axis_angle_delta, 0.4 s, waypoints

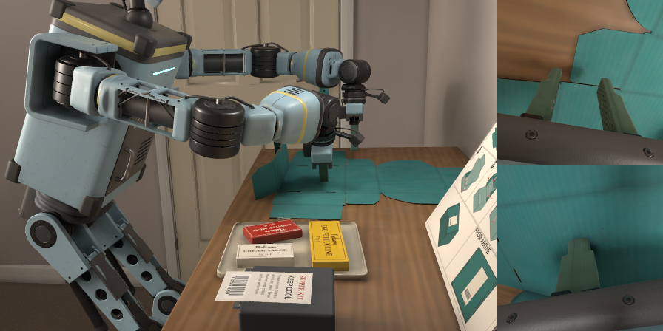R 556 -11 15, 2 43 -90, -1 -90 -43, 0. L 639 206 45, 0 -11 -99, -4 -99 11, 41. Base. Camera 584 -1270 390, -17 95 -26, 99 16 -5

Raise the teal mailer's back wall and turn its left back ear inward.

right position: -0.2 0.1 -1.5; rotation: -0.65 0.75 0.12 1.0; gripper: 0.0
left position: 0.2 0.1 -3.7; rotation: 0.00 0.00 1.00 0.5
base: 0.0 0.0 0.0
